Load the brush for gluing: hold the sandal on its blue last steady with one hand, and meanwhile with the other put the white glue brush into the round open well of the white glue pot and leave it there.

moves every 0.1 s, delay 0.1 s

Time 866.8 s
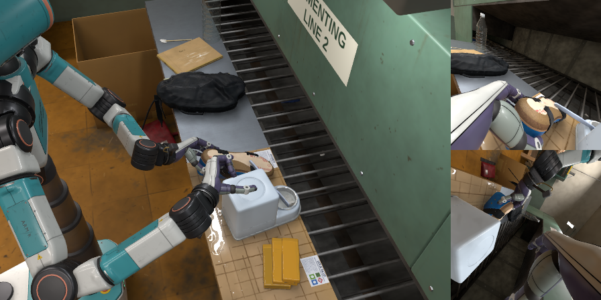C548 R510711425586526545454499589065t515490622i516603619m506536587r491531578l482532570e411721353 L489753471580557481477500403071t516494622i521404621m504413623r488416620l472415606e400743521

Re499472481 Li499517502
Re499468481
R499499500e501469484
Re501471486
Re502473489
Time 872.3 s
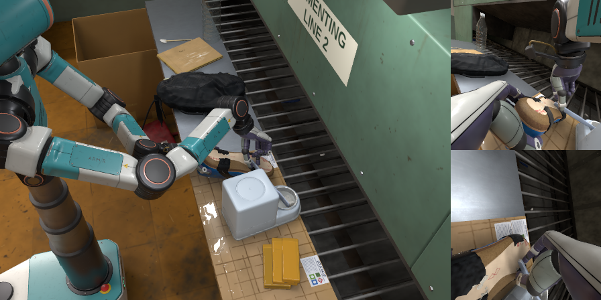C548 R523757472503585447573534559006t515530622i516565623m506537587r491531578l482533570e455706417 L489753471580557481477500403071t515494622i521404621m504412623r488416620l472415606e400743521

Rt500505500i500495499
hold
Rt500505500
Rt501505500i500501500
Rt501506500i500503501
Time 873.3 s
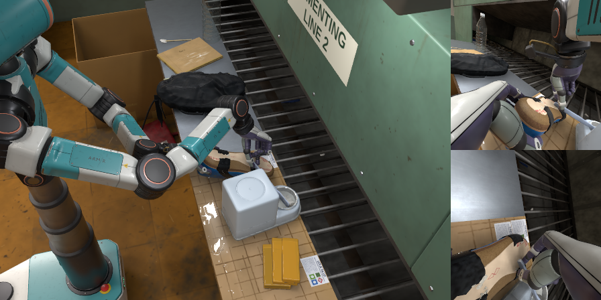C548 R523757472503585447573534559000t513537623i516561622m506537587r491531578l482533570e455706417 L489753471580557481477500403071t515494622i521404621m504412623r488416620l472415606e400743521

hold
Ri500499500
Ri500498499
Ri500497499
hold
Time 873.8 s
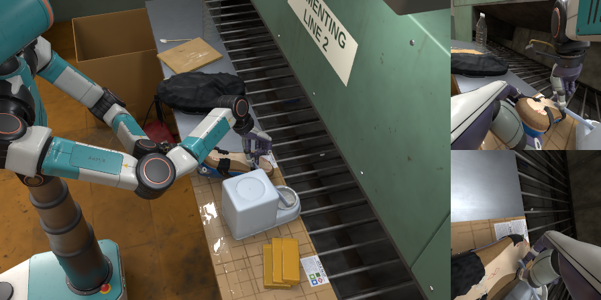C548 R523757472503585447573534559000t513537624i516558621m506537587r491531578l482533570e455706417 L489753471580557481477500403071t515494622i521404621m504412623r488416620l472415606e400743521

Rt502505497i499505501
Rt503511495i500499500m500498497r500499497l501499499
Rt504516492i501493498m500498496r500499496l501499496
Rt504517492i501489497m500498496r500499496l502499496
Rt503513495i502491497m500498496r500499496l502500496
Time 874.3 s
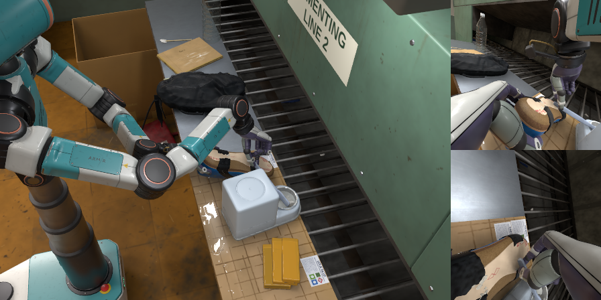C548 R523757472503585447573534559000t514541621i516558621m506537585r491530575l482532567e455706417 L489753471580557481477500403071t515494622i521404621m504412623r488416620l472415606e400743521

Rt502508498i501496499m500498496r500499496l502500496
Rt501506499i500498500m500498496r500499496l501499496
Rm500498496r500499496l501499496 Li500517503
Rt502507498i501494499m500498496r500499496l500499497
Rt502506498i501495499r500499496l500500497
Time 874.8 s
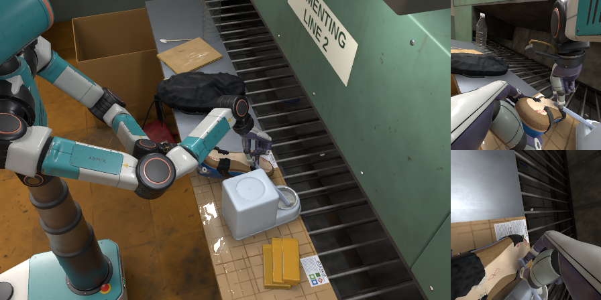C548 R523757472503585447573534559000t513541622i516559622m506537583r492529571l484531561e455706417 L489753471580557481477500403071t515494622i522405622m504413623r488416620l472415606e400743521

R500497500502501501500t502508498i501494499m501498496r500500496
R501492500505502501500t502509497i501493498m501499496
R503486500509502501500t501508498i500495499m501499496r500500497
R504481499513503502500m500499496r500501498l501500501e502494486
R505475497518505504500m500499496
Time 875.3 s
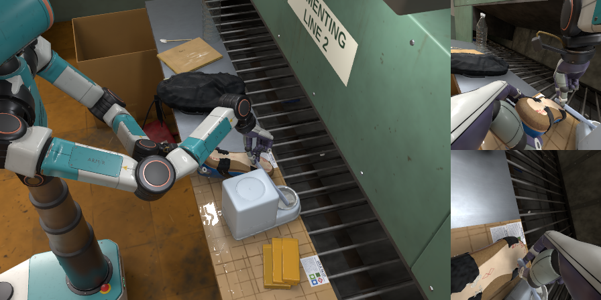C548 R524752472499591458575529560000t514541622i516559622m507536580r492529567l483531559e456705413 L489753471580557481477500403071t515494622i522405622m504413623r488416620l472415606e400743521

R507471495521505504500r500501498
R508472492523505504500t500509497i501494499
R508473488523506504500t501508497i501495499m500498497
R508474484523506505500t501510496i501493498
R509476482524506505500t501508497i501495499r500500497
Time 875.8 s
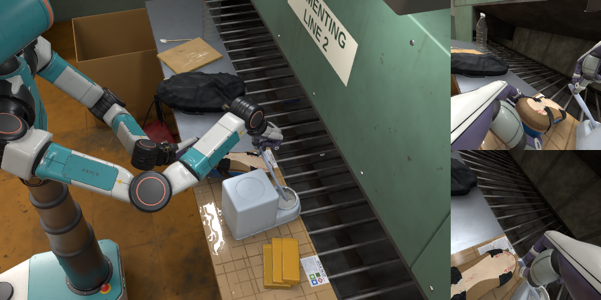C548 R528737469488599499579510560000t514542622i516559622m506535577r492529567l483531559e455705401 L489753471580557481477500403071t515494622i522405622m504413623r488416620l472415606e400743521

R509479479524506504500m500498497
R509481476523506504500i501493498r499500498
R509484473523506505500t500508497
R509487471524506504500t500507497i501494498
R508490469524506504500r500500499
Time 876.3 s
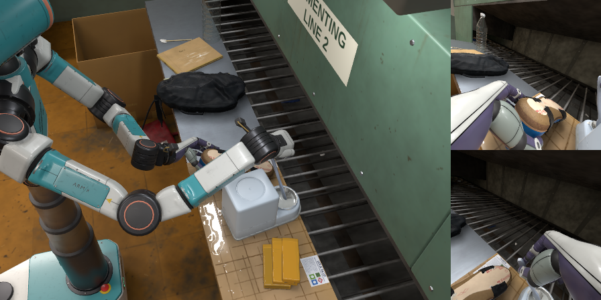C548 R533727457482588544586492551000t514542622i516559622m506534576r492529566l483531559e450709390 L489753471580557481477500403071t515494622i522405622m504413623r488416620l472415606e400743521

R508493467523506504500t500508497
R507495468523506504500
R506498469522505504500m501499498
R505500472519504504500
R504501478515504503500t500507498i500494499 Lt503484499i498516502
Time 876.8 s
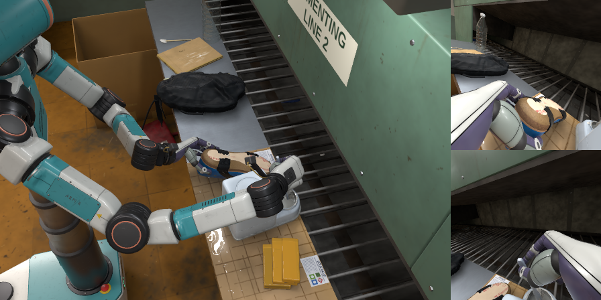C548 R537724441482561577591481536000t514542622i517559621m507534576r492529567l483531559e445715385 L489753471580557481477500403071t515494622i522405622m504413623r488416620l472415606e400743521

R502501485511503502500
R501501490507502501500
hold
hold
hold
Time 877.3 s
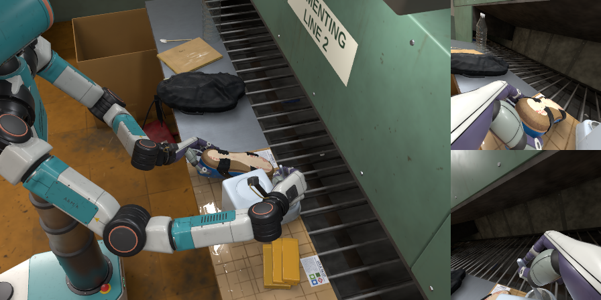C548 R538724437483551584593479531000t513541623i516558622m507534576r492529567l483531559e444716385 L489753471580557481477500403071t515495622i521405622m504413623r488416620l472415606e400743521

hold
hold
R499499500
R499498500
hold
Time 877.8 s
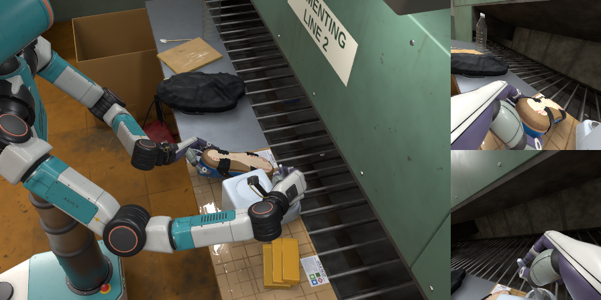C548 R538724437483552584593479531000t513541623i516558621m507534576r492529567l483531559e444716385 L489753471580557481477500403071t515495622i521405622m504413623r488416620l472415606e400743521

hold
hold
hold
hold
Rt500509497i501496499
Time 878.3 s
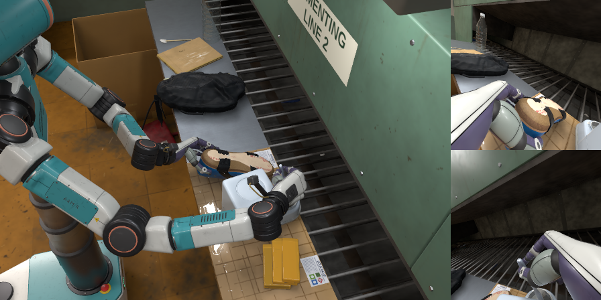C548 R538724437483552584593479531000t513541623i516558621m507534576r492529567l483531559e444716385 L489753471580557481477500403071t515495622i521405622m504413623r488416620l472415606e400743521

hold
hold
hold
hold
R497503499501499499500
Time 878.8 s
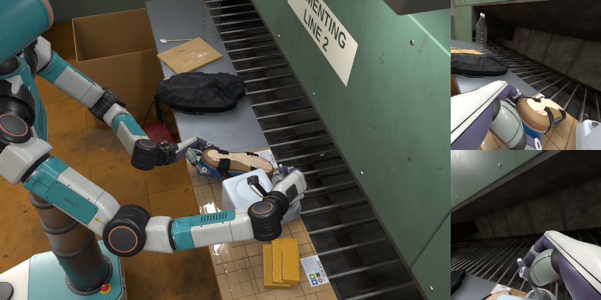C548 R538724437483552584593479531000t513541622i517559622m507534575r492529567l483531559e444716385 L489753471580557481477500403071t515495622i521405622m504413623r488416620l472415606e400743521

R495507499501497497500
R494510499500496496500
R493509499500497496500
R493508498501498496500
R493505498501498496500
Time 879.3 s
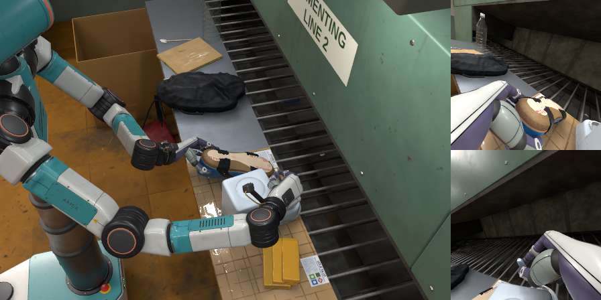C548 R535728436483552584589473535000t513541622i517559622m507534575r492529567l483531559e442719385 L489753471580557481477500403071t515495622i521405622m504413623r488416620l472415606e400743521

R493504498501499496500e493506494
R494503497502500496500
R494503497502500496500
R494501498502500496500
R496501499
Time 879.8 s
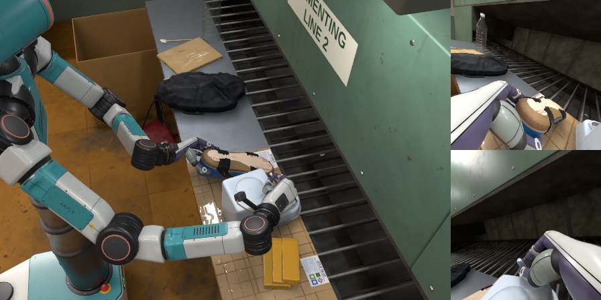C548 R532730435486550585587465535000t513541622i517559622m507534575r492529567l483531559e438723383 L489753471580557481477500403071t515495622i521405622m504413623r488416620l472415606e400743521

hold
hold
hold
hold
hold
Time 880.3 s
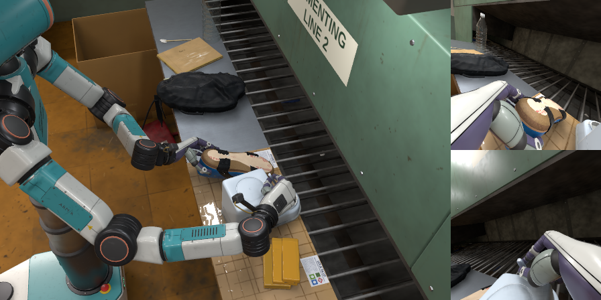C548 R532730435486550585587465535000t513541622i517559622m507534575r492529567l483531559e438723383 L489753471580557481477500403071t515495622i521405622m504413623r488416620l472415606e400743521

hold
Rt500506498i500496499m500499499l500500501
Rt500502499i500499500r500500499
Rt500499500i500501500m501500500r500500501l501500500
Rm501500500r500500501l501500500
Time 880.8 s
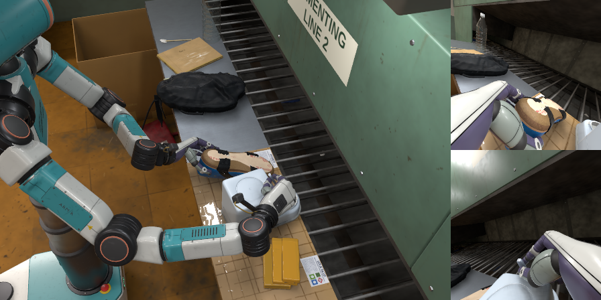C548 R532730435486550585587465535000t513540623i516559622m507534576r492529567l483530559e438723383 L489753471580557481477500403071t515495622i521405622m504413623r488416620l472415606e400743521

Rt500499500i500501500m500500499r500500499 Lt501483498
Ri500501500m500500499r500500499
Rt500497500i500503501
Rt500494500i499504501m500500503r500500503l500500502
Rt501495499i499503500m500501503r499500505l499500506
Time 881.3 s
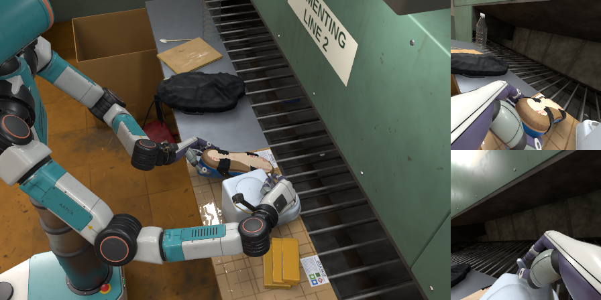C548 R532730435486550585587465535000t513537623i516562622m507534576r492529568l483530559e438723383 L489753471580557481477500403071t515495622i521405622m504413623r488416620l472415606e400743521

Ri499500500m499501507r499500506l499500505
Ri500499500m499502507r499500505l499502508
R499498500t501497500i500501500m499501506r500501503
R499497500t501495500i500503500m500501505r500501503l500502505
R500496500r500501502l500501504
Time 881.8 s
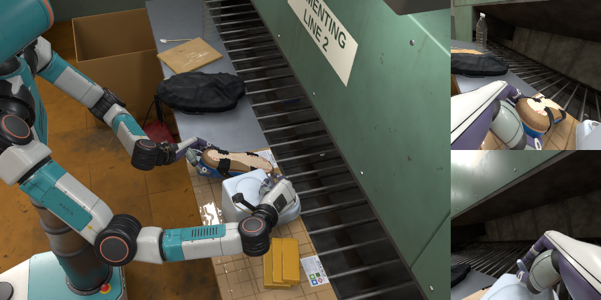C548 R532730435486550585587465535003t515532622i516564622m506536585r492530575l482532568e438723383 L489753471580557481477500403071t515495622i521405622m504413623r488416620l472415606e400743521

R500496500t500499500i500501500r500501502l500501502
Rt500497500i500503500
R499498500r500501501l501500501
Ri499503500
hold
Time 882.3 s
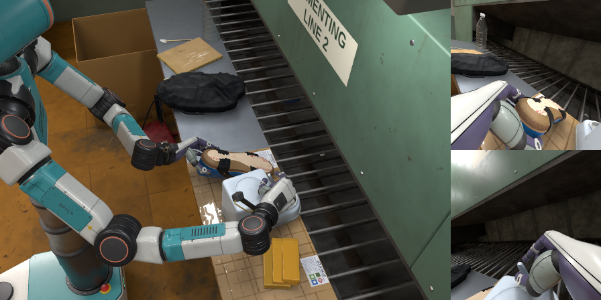C548 R532728435486550585587465535009t515528622i516568623m506536586r492531578l482532570e438723382 L489753471580557481477500403071t515495622i521405622m504413623r488416620l472415606e400743521

R500500500
hold
R500499499
R500496495
R501493490
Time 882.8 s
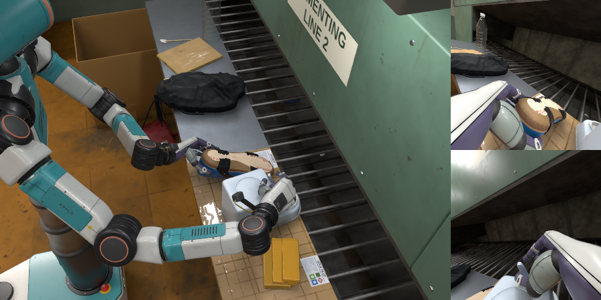C548 R532728434486550585587465535010t515527622i515568623m506536586r492532578l482532570e438722382 L489753471580557481477500403071t515495622i521405622m504413623r488416620l472415606e400743521

R502490485
R501487481
R500482477
R500478473
R500476471
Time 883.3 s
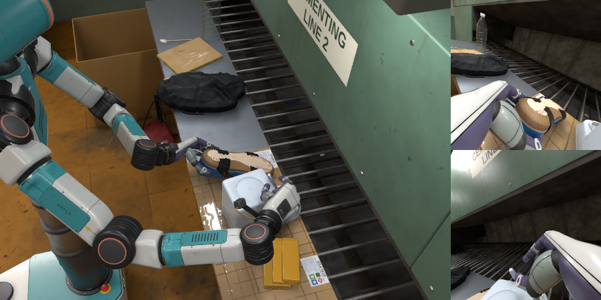C548 R533720422486550585587464535010t515527622i515568623m506536586r492532578l482532570e439717378 L489753471580557481477500403071t515495622i521405622m504413623r488416620l472415606e400743521

R499478472
R499483479
R499489487
R500494494
hold
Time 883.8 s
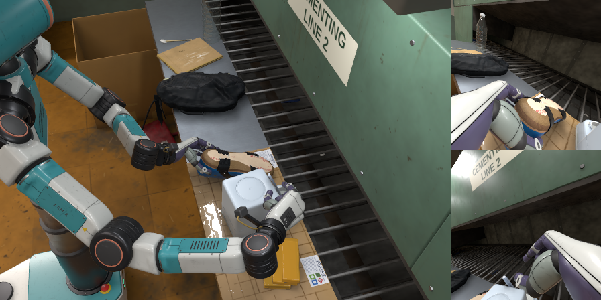C548 R533712413486550585587464535010t515527622i515568623m506536586r492532578l482532570e441712374 L489753471580557481477500403071t515495622i521405622m504413623r488416620l472415606e400743521

hold
hold
hold
Lt502487499i499512502m500502500
L499499500t501496500i500504501m500501500
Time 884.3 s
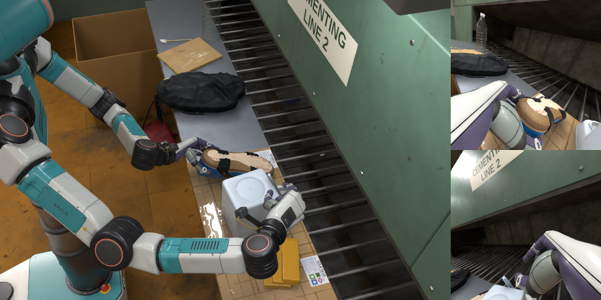C548 R533712412486550585587465535010t515527622i515568623m506536586r492532578l482532570e441712374 L489753471580557481477500403071t515495622i521405622m504413623r488416620l472415606e400743521

Lt500501500i500499500m500499500
Lr500499500l500499500
Lt500501500i500499500m500499500r500498500l500498500
Lt500501500m500499500
Lt500503500i500497499m500497500r500496500l500497499
